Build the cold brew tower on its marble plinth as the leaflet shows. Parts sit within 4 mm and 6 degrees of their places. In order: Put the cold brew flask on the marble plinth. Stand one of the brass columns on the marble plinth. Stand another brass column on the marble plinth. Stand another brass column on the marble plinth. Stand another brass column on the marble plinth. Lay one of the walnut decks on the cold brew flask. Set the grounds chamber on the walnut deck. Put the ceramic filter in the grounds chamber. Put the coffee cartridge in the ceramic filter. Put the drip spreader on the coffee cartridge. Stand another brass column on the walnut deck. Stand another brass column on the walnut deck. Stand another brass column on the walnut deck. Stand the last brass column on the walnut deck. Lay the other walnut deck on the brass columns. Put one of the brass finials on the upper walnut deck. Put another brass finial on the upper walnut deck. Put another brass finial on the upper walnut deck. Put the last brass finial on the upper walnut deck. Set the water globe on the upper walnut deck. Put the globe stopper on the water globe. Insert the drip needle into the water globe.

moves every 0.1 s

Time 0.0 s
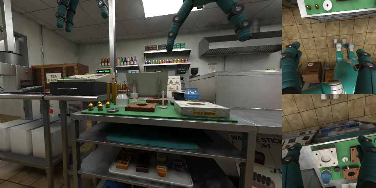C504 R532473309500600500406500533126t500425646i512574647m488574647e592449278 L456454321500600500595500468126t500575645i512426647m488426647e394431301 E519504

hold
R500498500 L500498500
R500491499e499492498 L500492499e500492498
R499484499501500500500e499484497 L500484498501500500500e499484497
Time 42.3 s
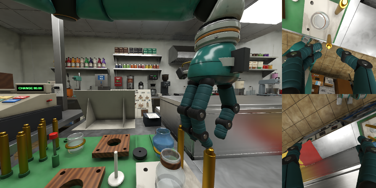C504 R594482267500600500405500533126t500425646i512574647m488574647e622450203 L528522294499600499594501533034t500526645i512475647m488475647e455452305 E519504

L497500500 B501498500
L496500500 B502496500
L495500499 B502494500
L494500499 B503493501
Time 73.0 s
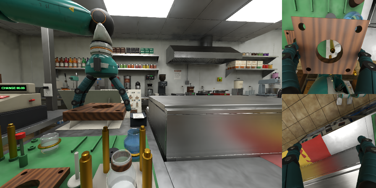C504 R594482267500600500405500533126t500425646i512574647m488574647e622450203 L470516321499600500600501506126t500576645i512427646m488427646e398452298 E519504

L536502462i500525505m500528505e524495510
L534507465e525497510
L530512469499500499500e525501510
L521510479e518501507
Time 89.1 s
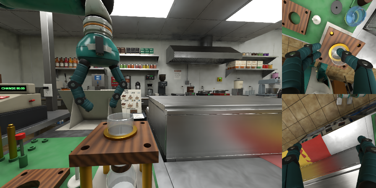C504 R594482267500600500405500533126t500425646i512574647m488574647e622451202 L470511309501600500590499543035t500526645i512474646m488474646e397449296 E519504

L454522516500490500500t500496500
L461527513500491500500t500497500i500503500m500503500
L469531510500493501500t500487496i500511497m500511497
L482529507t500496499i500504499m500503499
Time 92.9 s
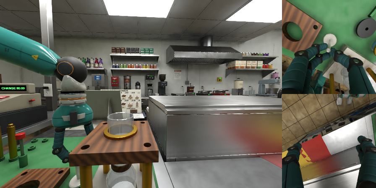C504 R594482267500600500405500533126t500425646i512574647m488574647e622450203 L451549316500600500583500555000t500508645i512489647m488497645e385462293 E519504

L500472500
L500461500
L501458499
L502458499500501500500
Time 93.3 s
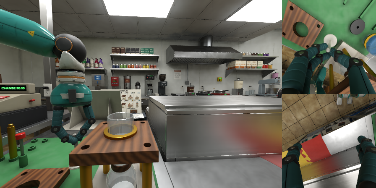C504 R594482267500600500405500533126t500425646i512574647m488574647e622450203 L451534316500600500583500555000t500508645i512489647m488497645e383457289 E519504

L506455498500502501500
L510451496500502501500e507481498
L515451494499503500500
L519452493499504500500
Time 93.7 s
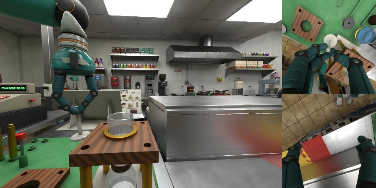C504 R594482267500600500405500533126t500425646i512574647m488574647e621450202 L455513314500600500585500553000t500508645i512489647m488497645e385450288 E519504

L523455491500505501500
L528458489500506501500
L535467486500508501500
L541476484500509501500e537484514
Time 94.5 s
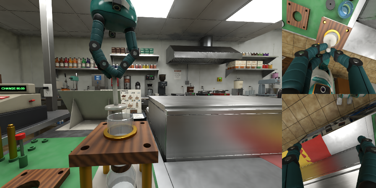C504 R594482267500600500405500533126t500425646i512574647m488574647e621451203 L484493303497600500594502533000t500508645i512489647m488497645e411439298 E519504

L507504498
L501501499500500500500
hold
hold
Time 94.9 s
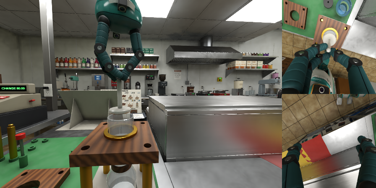C504 R594482267500600500405500533126t500425646i512574647m488574647e621451202 L486494302498600500595502532000t500508646i512489647m488497645e413439298 E519504

hold
L501502501
L502504501500500501500
L501506501
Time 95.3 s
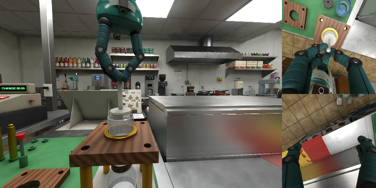C504 R594482267500600500405500533126t500425646i512574647m488574647e622451202 L486495303497600500595502532000t500508646i512489647m488497645e413440299 E519504

L500506501
L500506500
L500505500
L500505500
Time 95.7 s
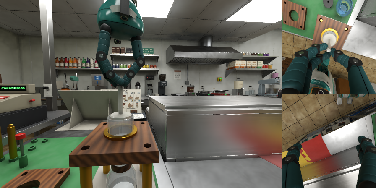C504 R594482267500600500405500533126t500425646i512574647m488574647e622451202 L486498303497600500595503532000t500508646i512489647m488497645e413441299 E519504

L501505500
L500504500
hold
hold
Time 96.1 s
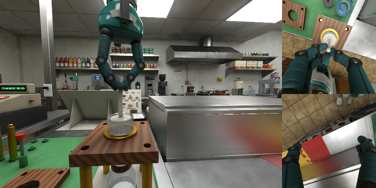C504 R594482267500600500405500533126t500425646i512574647m488574647e621451202 L486499303497600500595503532000t500508646i512489647m488497645e413441300 E519504

hold
L500505500
L501511500
L501518500
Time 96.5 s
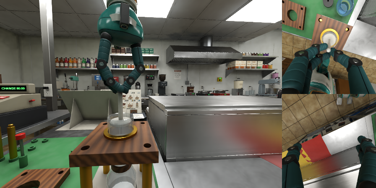C504 R594482267500600500405500533126t500425646i512574647m488574647e621451202 L486502303497600500595503532000t500508646i512489647m488497645e413443300 E519504

L500522500
L500519500
L500512500
L500506500
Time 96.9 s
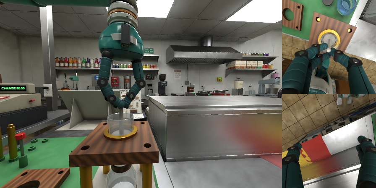C504 R594482267500600500405500533126t500425646i512574647m488574647e622451202 L486509303497600500595503532000t500508646i512489647m488497645e414446302 E519504

hold
hold
Lt500496498i500507497
Lt500499499i500503499
Lt500501500i500499500m500499500
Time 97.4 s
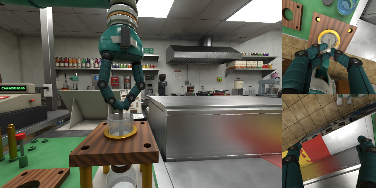C504 R594482267500600500405500533126t500425646i512574647m488574647e621451202 L486510303497600500595503532000t500509646i512489647m488497645e414446302 E519504

Lt500502500i500498500m500497500
Lt500503500i500496500m500496500
Lt500504500i500496500m500495500
Lt500511499i500491499m500488501
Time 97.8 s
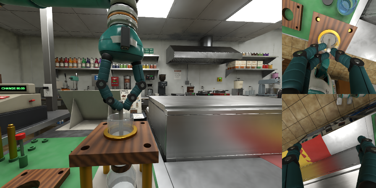C504 R594482267500600500405500533126t500425646i512574647m488574647e621451202 L486510303497600500595503532006t500512646i512486647m488493645e414446302 E519504

Lt500509500i500494500m500488502
Li500496500m500490502
Li500499500
L500499500
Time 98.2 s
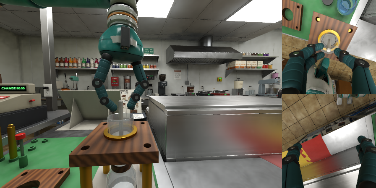C504 R594482267500600500405500533126t500425646i512574647m488574647e621451202 L486510303497600500595503532023t500521646i512480647m488482647e414446302 E519504

L500493500m500498500
L500485500t500504500i500497500m500496500
L500478500t500512500i500488500m500488500
L500475503t500520500i500481500m500480500e501487494
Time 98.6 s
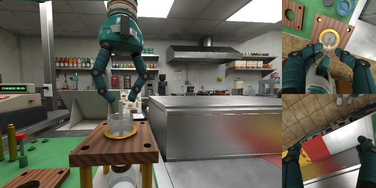C504 R594482267500600500405500533126t500425646i512574647m488574647e621451202 L486504303497600500595503532031t500525646i512477647m488477647e413444301 E519504

L501484512
L503499523
L504515535
L505525542
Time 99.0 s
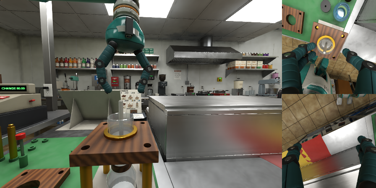C504 R594482267500600500405500533126t500425646i512574647m488574647e621451203 L487502312497600500595503532063t500541646i512461647m488461647e415444302 E519504

L505531544500500499500
L505533544i500499500
L505535544501500499500
L505535543501500499500
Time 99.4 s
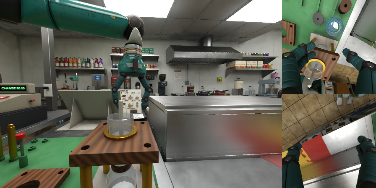C504 R594482267500600500405500533126t500425646i512574647m488574647e622450203 L489517332498600499595503532064t500541646i512461647m488460647e421454307 E519504

L506536542e517521508
L505537541501500499500e520521508
L505538541
L505538540501500498500
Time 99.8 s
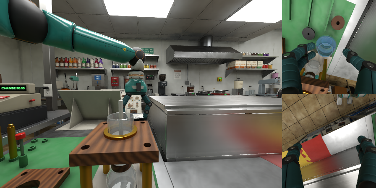C504 R594482267500600500405500533126t500425646i512574647m488574647e622450203 L491533350498600499595502532064t500541646i512460647m488460647e430464310 E519504

L505537537
L505535532
L504527522
L502518512
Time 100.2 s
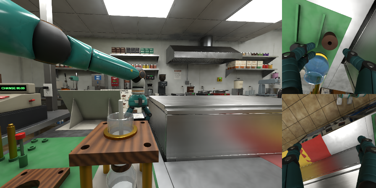C504 R594482267500600500405500533126t500425646i512574647m488574647e622450203 L493547363500600499595501532064t500541646i512460647m488460647e441476311 E519504

L501509505
hold
hold
hold
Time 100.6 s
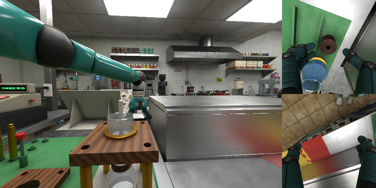C504 R594482267500600500405500533126t500425646i512574647m488574647e622450203 L493550364500600500595500532064t500541646i512460647m488460647e442477311 E519504

L501505500
L500511500t500496500i500504500m500504500
L500514499t500488500i500512500m500512500
L500513499t500488500i500512500m500512500
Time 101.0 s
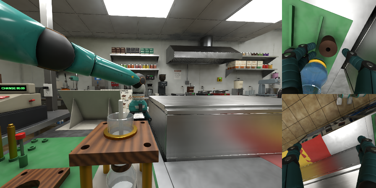C504 R594482267500600500405500533126t500425646i512574647m488574647e622450203 L493553364500600500595500532056t500537646i512464647m488464647e442479311 E519504

L500508499t500497499i500503499m500503499
Lt500488497i500510498m500510498
Lt500480494i500516496m500515496
Lm500515497
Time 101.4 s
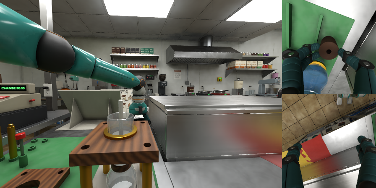C504 R594482267500600500405500533126t500425646i512574647m488574647e622450203 L493556364500600500595500532039t500528645i512472646m488472646e443480311 E519504

Lt500475491i500520494m500520495
Lt500474490i500521494m500521494
Lt500473490i500521494m500522494
Lt500474490m500521494
Li500520494
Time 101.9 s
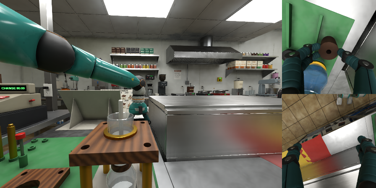C504 R594482267500600500405500533126t500425646i512574647m488574647e622450203 L493555364500600500595500532037t500527645i512473646m488473646e443480311 E519504

Lt500475491
L500499500
L500493500t500476491i500519494m500520494
L501485500
L501473500
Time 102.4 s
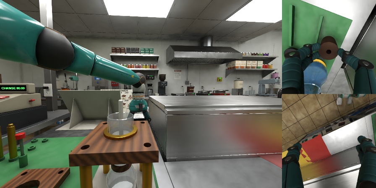C504 R594482267500600500405500533126t500425646i512574647m488574647e622450203 L493551364500600500595500532037t500527645i512473646m488473646e442479311 E519504

L500464498i500518495
L499457492
L498455484
L496455477
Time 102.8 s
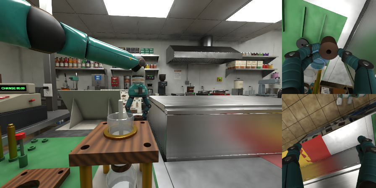C504 R594482267500600500405500533126t500425646i512574647m488574647e622450203 L493532359500600501595500532037t500527645i512473646m488473646e437468311 E519504

L496455471
L496456467
L496457465e480471491
L495460463
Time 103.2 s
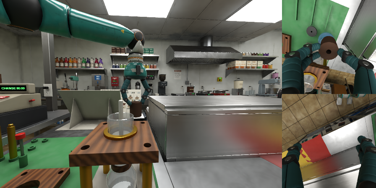C504 R594482267500600500405500533126t500425646i512574647m488574647e622451202 L491513345500600501595499532037t500527645i512473646m488473646e427456308 E519504

L495461461
L495465459
L495466458
L495469455
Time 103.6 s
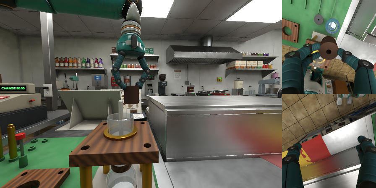C504 R594482267500600500405500533126t500425646i512574647m488574647e621451202 L489498327500600501595499532037t500527645i512473646m488473646e419446303 E519504

L494472454
L494479454e488484489
L495486457e490486490
L497496468e494492494
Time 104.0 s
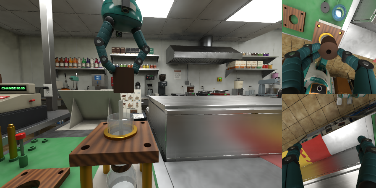C504 R594482267500600500405500533126t500425646i512574647m488574647e622451203 L486489307500600501595499532037t500527645i512473646m488473646e413439298 E519504

L498503482t500477492
L499505492
hold
L500500500499500500500
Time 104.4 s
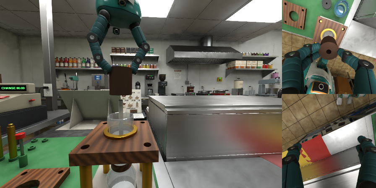C504 R594482267500600500405500533126t500425646i512574647m488574647e622450203 L486490304500600500595500532037t500527645i512473646m488473646e412438298 E519504

hold
hold
L500502501
L500505501
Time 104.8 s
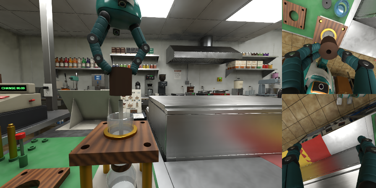C504 R594482267500600500405500533126t500425646i512574647m488574647e622450203 L486491304500600500595500532037t500527645i512473646m488473646e412439298 E519504

L500506501
L499505501
L499505501
L500506500
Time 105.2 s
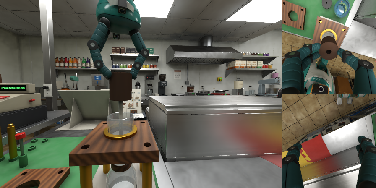C504 R594482267500600500405500533126t500425646i512574647m488574647e622450203 L486494305500600500595500532037t500527645i512473646m488473646e411440298 E519504

L500506500
L500506500
L500505500
L500505500
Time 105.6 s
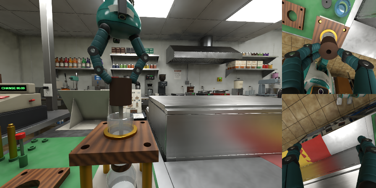C504 R594482267500600500405500533126t500425646i512574647m488574647e622450203 L486496305500600500595500532037t500527645i512473646m488473646e411441299 E519504

L500505500
L500506500
L500506500
L500506500
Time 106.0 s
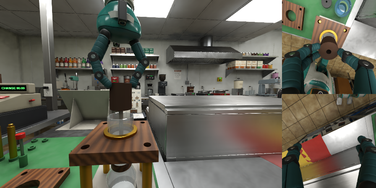C504 R594482267500600500405500533126t500425646i512574647m488574647e622450203 L486499305500600500595500532037t500527645i512473646m488473646e411442299 E519504

L500506500
L500505500
L500505500
L500505500
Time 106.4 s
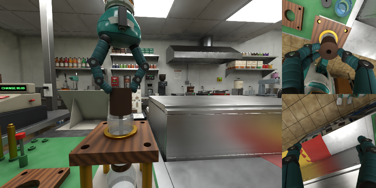C504 R594482267500600500405500533126t500425646i512574647m488574647e622450203 L486501305500600500595500532037t500527645i512473646m488473646e411443300 E519504

L500506500
L500506500
L500506500
L500505500
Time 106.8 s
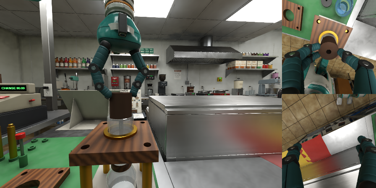C504 R594482267500600500405500533126t500425646i512574647m488574647e622450203 L486504305500600500595500532037t500527645i512473646m488473646e411444300 E519504

L500503500
hold
hold
L500504500
L500509500
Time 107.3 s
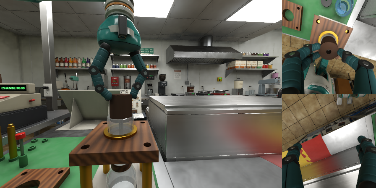C504 R594482267500600500405500533126t500425646i512574647m488574647e622450203 L486505305500600500595500532037t500527645i512473646m488473646e411445301 E519504

L500516500
L500519500
L500516500
L500511500
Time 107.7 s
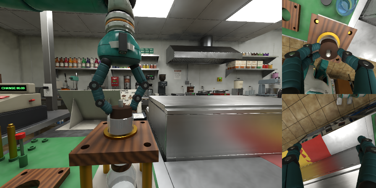C504 R594482267500600500405500533126t500425646i512574647m488574647e622450203 L486512305500600500595500532037t500527645i512473646m488473646e411448302 E519504

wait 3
Lt500488497i500509498m500510498
Lt500501500i500501500m500501500
Lt500501500i500499500m500499500
L500501500t500502500i500497500m500497500
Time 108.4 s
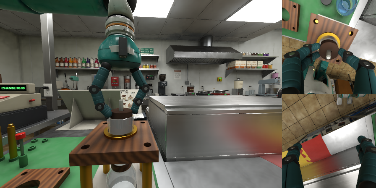C504 R594482267500600500405500533126t500425646i512574647m488574647e622450203 L486513305500600500595500532041t500530645i512472646m488471646e411448302 E519504

Lt500503500i500496500m500496500
Lt500508500i500491500m500492500
Lt500509500i500488500m500489500
hold
